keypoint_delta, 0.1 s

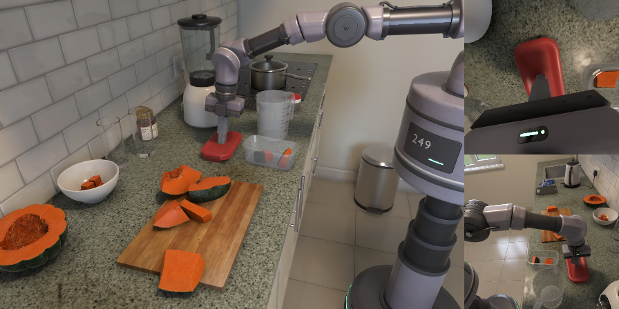R -47 511 974, -11 99 0, 94 11 -31, 0. Camera 547, -1 50 86, 100 3 0

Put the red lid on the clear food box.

R501494502505501498505501498
